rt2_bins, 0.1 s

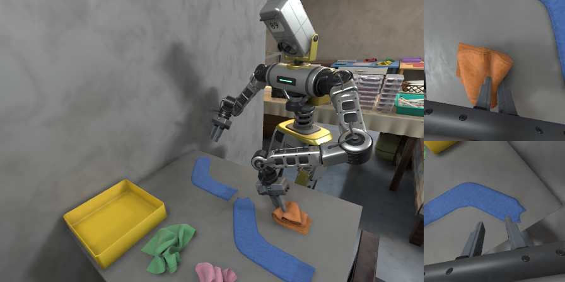R 423 -176 145, 57 5 -82, 9 -100 0, 36. L 394 302 29, -18 38 -91, 38 -82 -42, 12. Base. Camera 850 722 637, -37 -81 -45, -89 46 -8

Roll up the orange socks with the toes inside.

0 128 128 128 128 128 128 171 128 128 129 126 127 128 232 128 128 128
